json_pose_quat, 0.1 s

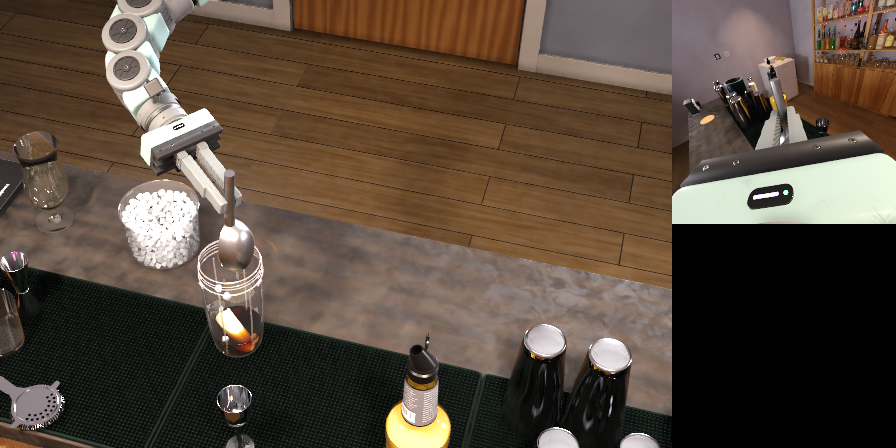R 888 5 323, 60 76 -26, 79 -61 3, 14. Base. Camera 1928 437 1361, -69 -18 -70, -24 97 -1
{"arm": {"position": [0.888, 0.005, 0.323], "rotation": [0.255, -0.709, -0.360, -0.550], "gripper": 0.014}, "base": [0.000, 0.000, 0.000]}

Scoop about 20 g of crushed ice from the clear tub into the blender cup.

{"arm": {"position": [0.883, -0.010, 0.323], "rotation": [0.296, -0.676, -0.326, -0.591], "gripper": 0.000}}
